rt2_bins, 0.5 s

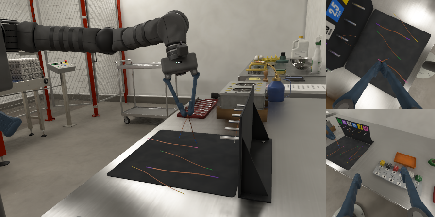R 494 -332 193, 74 18 -65, 37 -92 17, 124. L 713 96 105, 16 -26 -95, -98 -15 -13, 0. Camera 805 -610 299, -22 95 -25, 98 21 -5

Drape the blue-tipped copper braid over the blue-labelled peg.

0 128 128 128 128 128 128 0 143 102 155 86 119 185 255
